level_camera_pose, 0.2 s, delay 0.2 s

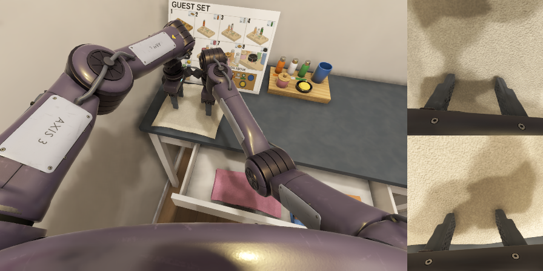R 28 562 492, 1 100 0, 25 0 97, 56. L -102 562 527, 0 100 0, -24 0 -97, 56. Base. Head 0 57. Camera 1389, 0 84 54, 100 0 0
R507641373501600500525500597056 L474641382500600500476500403056 B500500500 E500500

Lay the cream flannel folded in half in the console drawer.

R507643373501600500525500597056 L474643382500600500475500403056
